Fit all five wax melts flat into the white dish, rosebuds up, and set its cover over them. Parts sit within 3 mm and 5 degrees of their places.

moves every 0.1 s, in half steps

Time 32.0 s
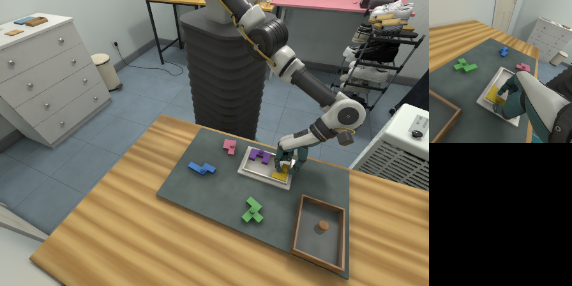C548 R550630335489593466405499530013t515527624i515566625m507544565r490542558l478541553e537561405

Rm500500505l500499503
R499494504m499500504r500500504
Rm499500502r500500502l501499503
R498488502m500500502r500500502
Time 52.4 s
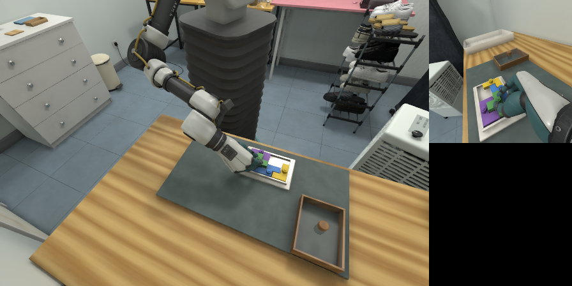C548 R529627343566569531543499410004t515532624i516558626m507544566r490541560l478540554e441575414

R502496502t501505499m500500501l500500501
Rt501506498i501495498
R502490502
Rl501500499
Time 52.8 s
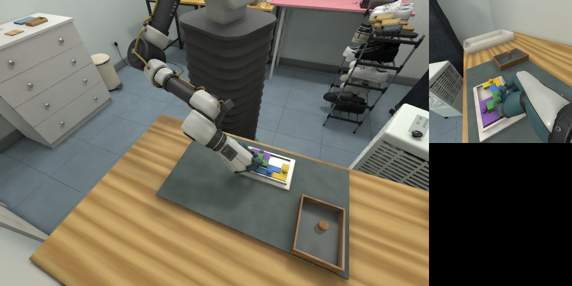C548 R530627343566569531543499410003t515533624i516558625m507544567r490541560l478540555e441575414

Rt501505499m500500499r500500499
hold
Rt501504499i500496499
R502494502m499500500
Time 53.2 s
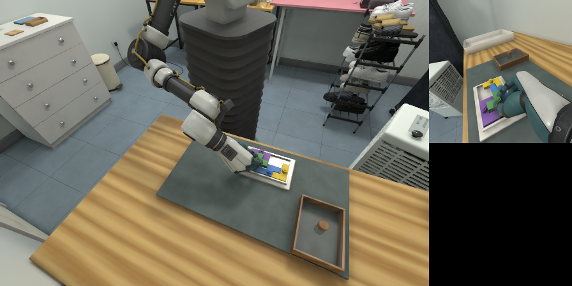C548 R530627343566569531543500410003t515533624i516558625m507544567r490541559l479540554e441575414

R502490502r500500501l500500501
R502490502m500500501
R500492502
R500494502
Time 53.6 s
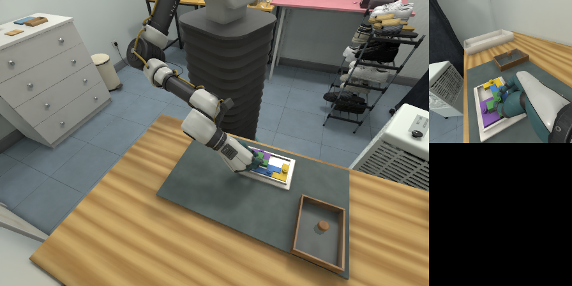C548 R530626343566569531543500410004t515533624i516559625m506544567r490541560l479540554e441574414

hold
hold
hold
R502498502499498504500
R504498501496494511500
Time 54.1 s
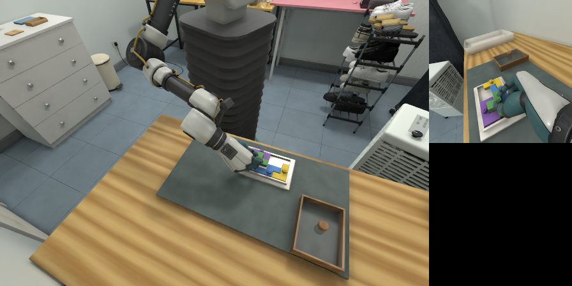C548 R529626343565569531544500410004t515533624i516559625m507544567r490541560l479540554e441574414

R507498503493494514500
R507500503
R504502501497498505500
R502506502
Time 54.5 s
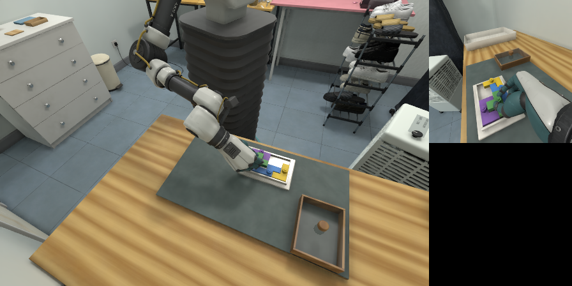C548 R530626344560574531546500411004t515533624i516559625m507544567r490541560l479540554e443576414

R502508502
R500510502
R500510500
R500510502500498500500
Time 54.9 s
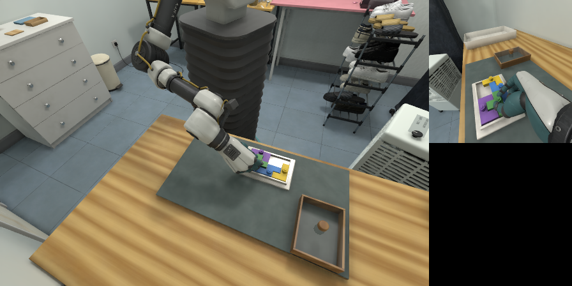C548 R530629343559574531547500412004t515533624i516559625m507544567r490541560l479540554e444577414

R502506502
R502502502
hold
R500498502
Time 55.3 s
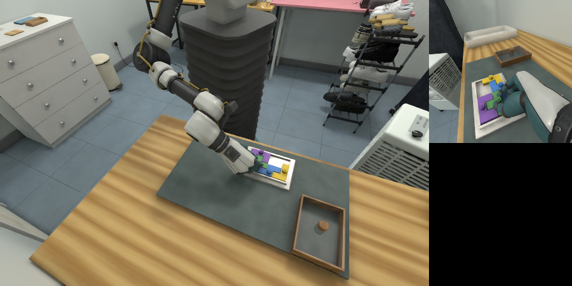C548 R530630343559574532547500412004t516533624i516559625m507544567r490541560l479540554e445577414

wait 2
Rt500504499
Rt500502500i500498500
Rt500499500i500501500
Rt500498500i500503500
Rt500496500i499505500
Rt500494500i499507500m500500502r500500502l500500501
Rt500493500i499508500m500499503r500499503l500500502
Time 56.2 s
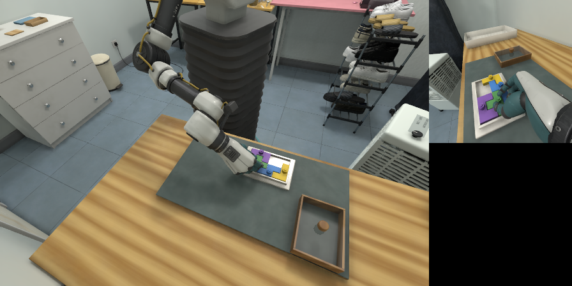C548 R530630343559574532547500412008t516530624i515562625m507544568r490541560l478540555e445577414

Rt499493501i499507500m500499504r500498503
Rt499495501i499505500m499499503r500499503l500500502
Ri500501500m499500502
Rm500500502r500500502l500500502
R502492502t498498500i500499500r500500502
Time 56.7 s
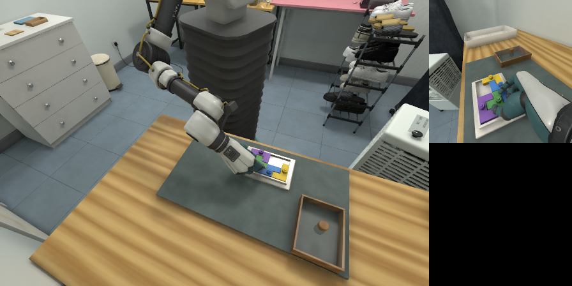C548 R530630343559574532547500412016t516524625i515568625m506543573r490540565l478540558e445577414

R500484502500502500500i500498500l501499502
R495476507500508502500t499500500m500501501
R489474517498518502500t500504500
R483478524499528504500
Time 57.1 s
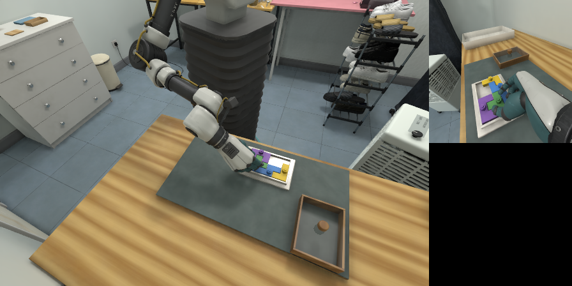C548 R529627344560575529543500410016t514524625i515567625m507544574r490540566l479539560e441575416

R478486531497534505500
R477492534497538505500
R475496536497542507500
R474496539499546506500
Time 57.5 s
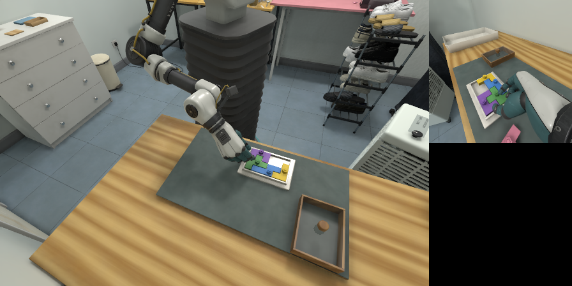C548 R524625350562577512520500402013t515527625i515567625m507544574r490540566l479539560e436577428

R472498539500550508500
R469498544500556508500
R465496547500562510500
R464496549500564510500
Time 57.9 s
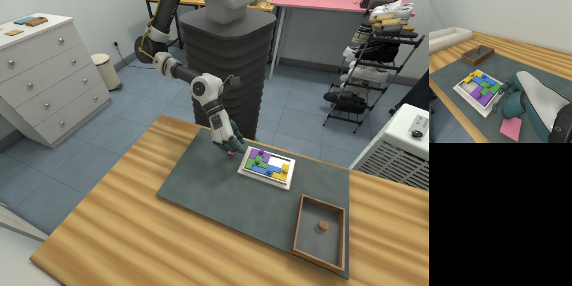C548 R517625357558581491484500401013t515527625i515567625m507544574r490540566l479539560e438582445

R465496547502562510500
R473498537502548508500
R483498524503534505500
R492500512503518503500
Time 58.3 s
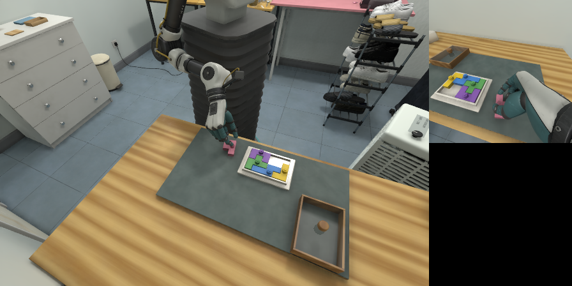C548 R511625364549583474454500411013t515527625i515567625m507544574r490540566l479539560e448588461

hold
R500498500500502500500
R502498500
hold
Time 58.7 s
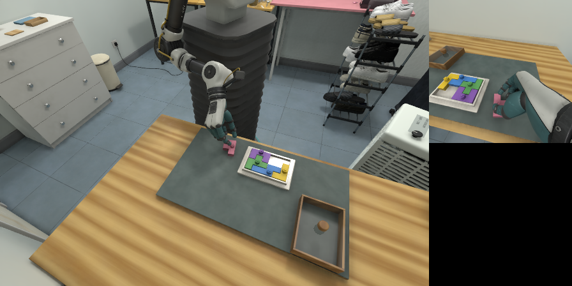C548 R510625364547584472449500414013t515527625i515567625m507544574r490540566l479539560e449588462

R504500501
R504504499
R505510497
R505516497498500500500
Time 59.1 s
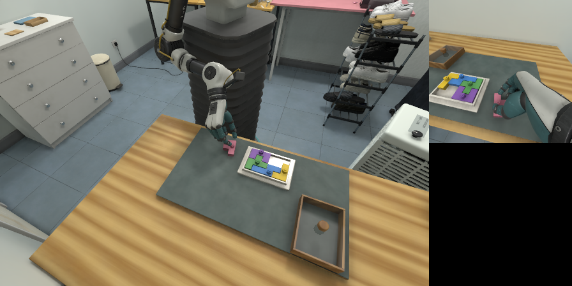C548 R510626364547584472449500414013t515527625i515567625m507544574r490540566l479539560e450588462

R504520499
R502524500
R502520500
R502516500
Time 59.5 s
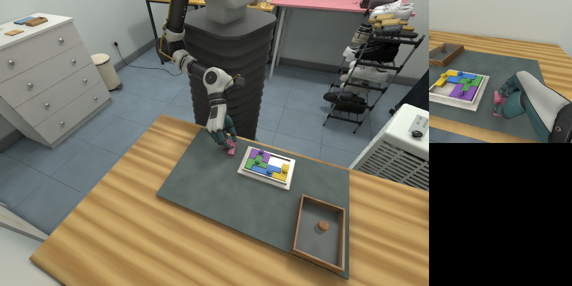C548 R510631364547584472449499414013t515527625i515567625m507544574r490540566l479539560e451589462

R502508500
hold
hold
Rt500506500i500495500
hold
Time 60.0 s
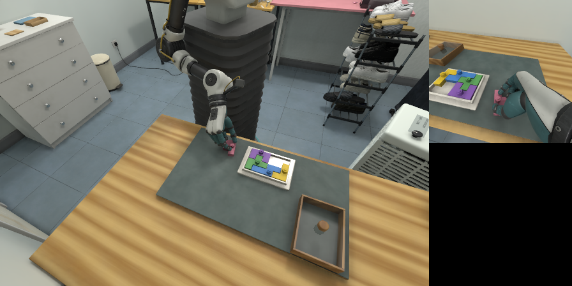C548 R510632364547584472449500414013t515527625i515567625m507544574r490540566l479539560e451589462

Ri501495500
Rt499506500i500495500
Rt499506499i500495500
Rt499506499i500497500
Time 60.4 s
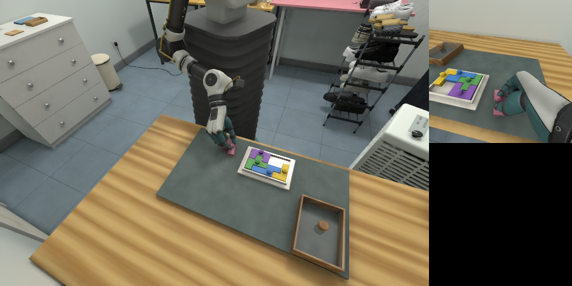C548 R510632364547584472449500414003t516534625i515560626m507544574r490540566l479539560e451589462

Rt499504499i500496499
Rt500508497i501492497m500500498r500501498l500500498
Rt500511496i502489496m500500497r500500497
R502492502t500510497i501491497m500500497l501500497
R502484502t500506498i501494498m500500497r500500497
R504472501t500505499i501496499m500500497r500500497l500500498
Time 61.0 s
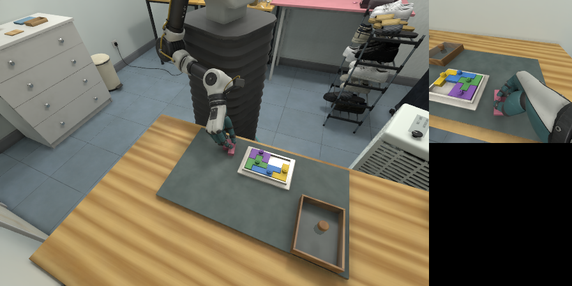C548 R510631364547584472449500414002t516534624i516559625m507544571r490540564l479539557e451589463

R504466499m500500497l500500498
R504464499r500501498l500501498
R502472500l500501499
R502484500
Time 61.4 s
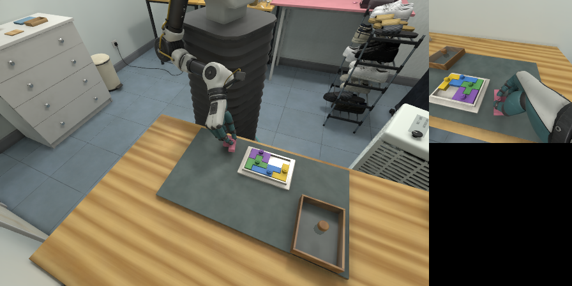C548 R510625364547584472449499414003t515534625i516560626m507544568r491541560l479540554e450588462

hold
hold
hold
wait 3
R511492495500492502500
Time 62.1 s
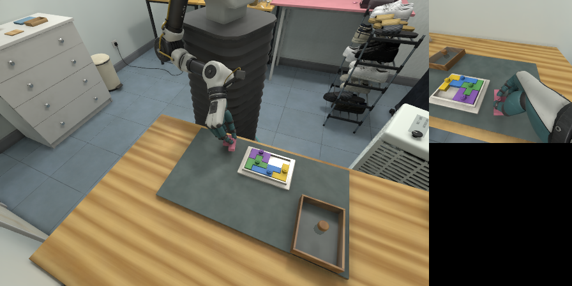C548 R510625364547584472449499414003t515534625i516560626m507544568r491541560l479540554e450588461

R521486491500482502500
R537478482502464502500
R552474474502450500500t501505498r499501500
R564476465502436500500t502506498i501494498
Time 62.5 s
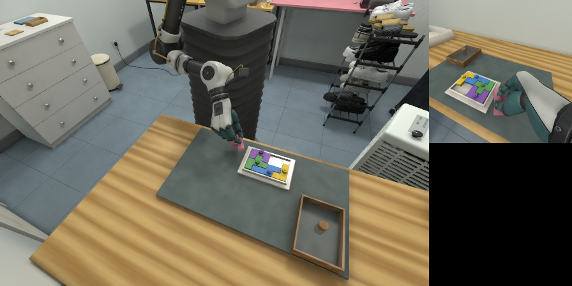C548 R518621361552584485472500404003t516534624i516560626m507544568r490541560l479540554e447588454

R571484462502430502500t502507498i501493498m500500499r499501499
R575490461501428504500t501508498m500500498l500500499
R576494463500428502500t501509498i501492498m500500497r500501498l500501498
R574496465500428502500t501510497i501490497m500500497r500501497
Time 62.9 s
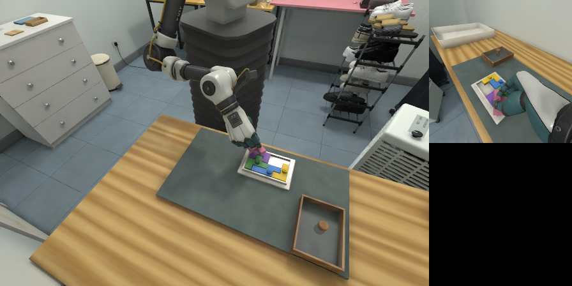C548 R532620354552585511520501402002t517535625i516560626m507544566r490542559l478541553e446586435

R572498464500430502500t501510497i501489496l500501498
R574498463500430502500m500501498r500501498
R570500466500434502500l500500499
R561506472500444502500
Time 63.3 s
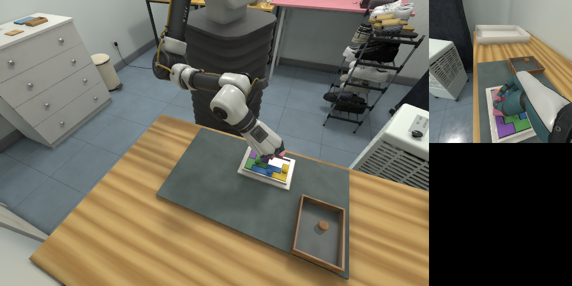C548 R545620348540586532560502420002t517535625i516559625m507545563r490543557l478542551e458585417

R547518481500458502500
R529526492500474500500
R514526499500488500500
R502516502500496500500t500509497i501492497m500500499r500500499
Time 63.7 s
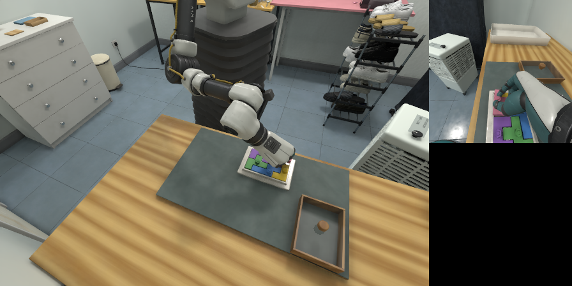C548 R550625347534585539572502431002t517535625i516559625m507545563r490543556l478542551e470586411

R500504502t500506498i501495498m500499500r500499500
Rt500505499i500496499m500499502r500499502l501499501
Rm500499503l501499502
Ri501495499m500500503r500499503l501499502
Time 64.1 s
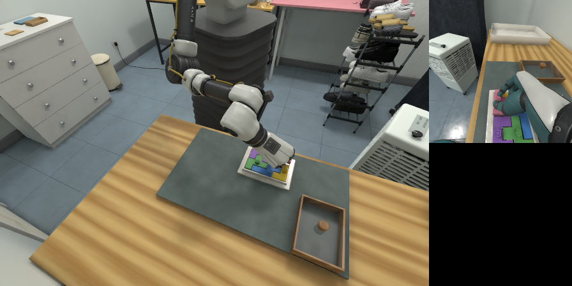C548 R550626347534585539572502431002t516535625i515560626m507544565r490542558l478541553e470586411

Rl501500502
hold
R499496504
Rm499499501
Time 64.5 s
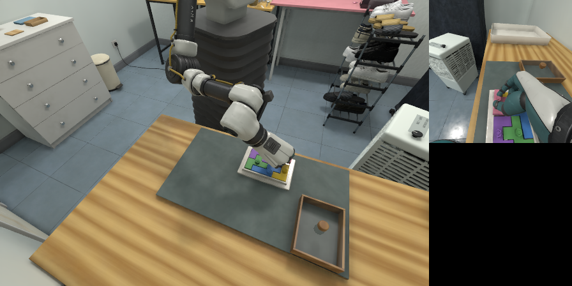C548 R549626347534585539572502431003t516534625i516560626m507544566r490541560l479541554e470586411

R498496502
hold
hold
R500496502496496501500
R500496500492490502500
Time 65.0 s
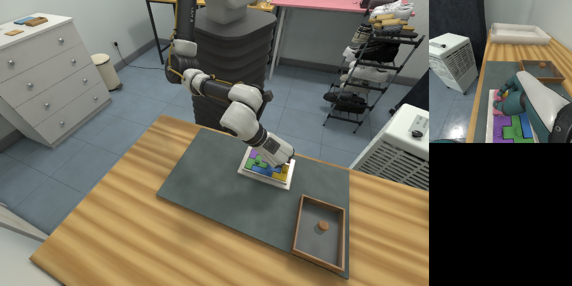C548 R549626347534585539572502431002t516534625i516560626m506543567r490541560l479541554e470586411

R500496500490488502500
hold
R500502502
R500506502
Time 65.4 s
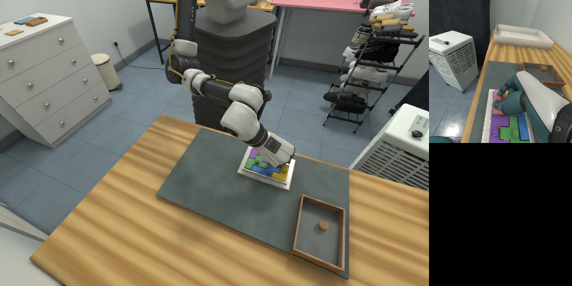C548 R549626346531588537576500435002t516534625i516560626m506543567r490541560l479541554e470585410

R500508502
R501508504
R501510504
R500510502
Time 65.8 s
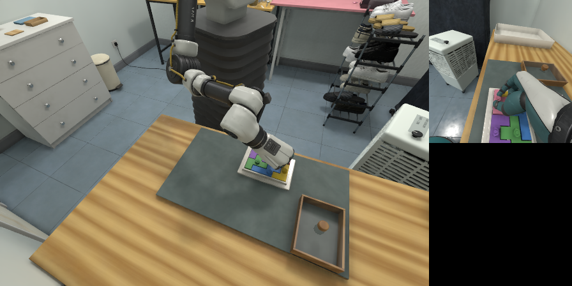C548 R549628347531588537576500435002t516534625i516560626m506543567r490541560l479541554e471586411

R500506502
R502502502
hold
R500498502
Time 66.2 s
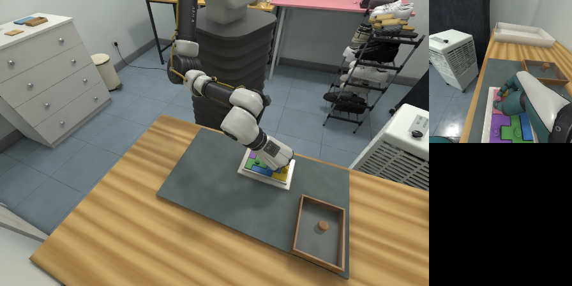C548 R549630347531588537576500435002t516534625i516560626m506543567r490541560l479541554e472586411

hold
hold
Rt500503499i500496499
Rt500501500i500499500
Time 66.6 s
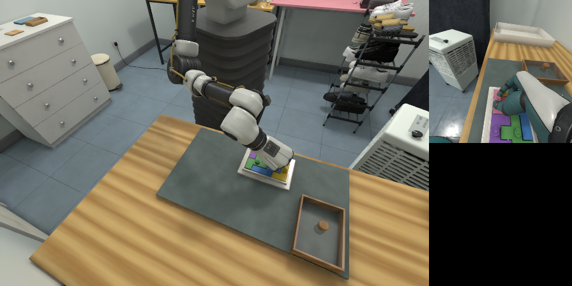C548 R549630347531588537576500435003t516534625i516560626m506543567r490541560l479541554e471586411

Rt500498500i500502500
Rt500496500i500504500
Rt500493500i500507500m500500501r500500501
Ri499505500m500500502r500500502l500499502
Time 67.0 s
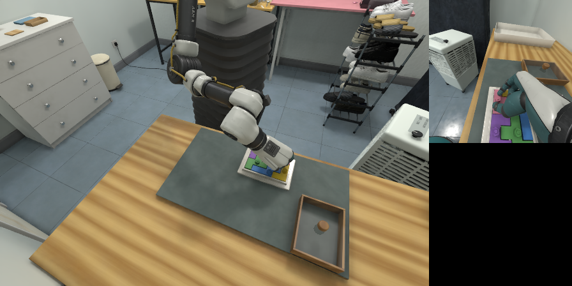C548 R549630347531588537576500435010t516529625i516565626m506543568r490541560l479541554e471586411

Rt499497500m500499504r500500503l500499504
Rr500500503l500499504
Rm500499503
Rm500500502r500500502
Rl500500501
R500496502m500501502
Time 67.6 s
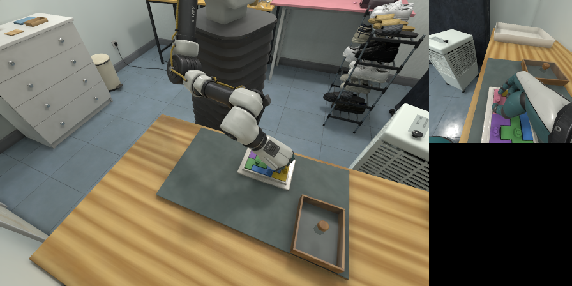C548 R549630347531588537576500435012t515527625i515567626m506542572r490541564l478539559e471586411

R500492502t500496500i500504500r500499501
R502482500
R503468493500506500500m500501501r500499501
R507454474503520497500
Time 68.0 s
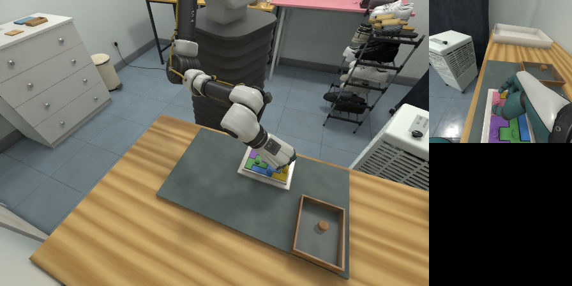C548 R549626345532588536575500434019t515523625i515571626m506543574r490540566l478539559e471586411

R509452455507534494500
R513464430508550490500
R516482413507562486500
R520494404507570484500
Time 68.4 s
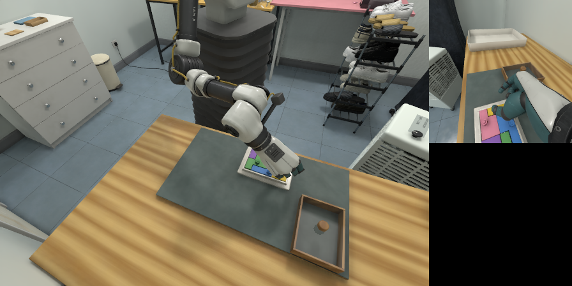C548 R552620333546584529553500415019t515523625i515571626m506544574r490540566l478539559e473585408

R522498403506574482500
R522498403504574483500
R522500403502574481500
R521500407500572482500
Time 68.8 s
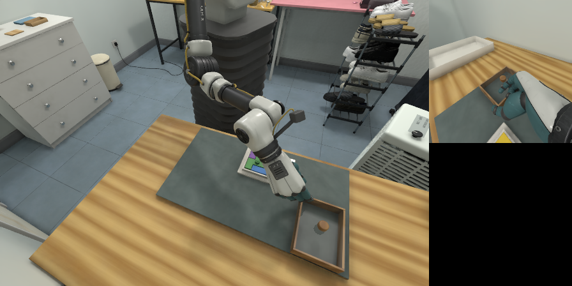C548 R556620313564576505508500400019t515523625i515571626m506544574r490540566l478539559e486585407

R522500411499570484500
R520498424495562487500
R519498436494552489500
R515498456494538491500
